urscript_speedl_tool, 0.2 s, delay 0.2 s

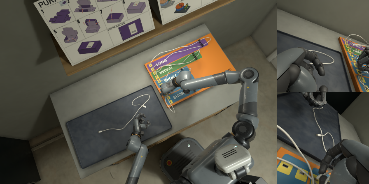R 109 1468 431, -8 100 0, -97 -8 -24, 0, tips 16 34 107, 24 50 109, 6 45 63, -14 42 56. L -18 1425 243, 73 53 44, 61 -19 -77, 10, tips 17 -28 107, 26 -64 109, 6 -44 75, -13 -40 67. Base. Camera 1508, -5 96 29, 100 5 0

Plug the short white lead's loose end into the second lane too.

speedl(in_tool([0.000, -0.002, 0.020, 0.00, 0.00, 0.00]), a=5) # right
rq_move(255) # right
set_thumb([0.000, 0.000, 0.000]) # right
set_index([0.000, 0.000, 0.000]) # right
set_middle([0.000, 0.000, 0.000]) # right
set_ring([0.000, 0.000, 0.000]) # right
speedl(in_tool([0.000, 0.000, 0.000, 0.00, 0.00, 0.00]), a=5) # left
rq_move(228) # left
set_thumb([0.000, 0.000, 0.000]) # left
set_index([0.000, 0.000, 0.000]) # left
set_middle([0.000, 0.000, 0.000]) # left
set_ring([0.000, 0.000, 0.000]) # left
set_base([0.000, 0.000, 0.00])
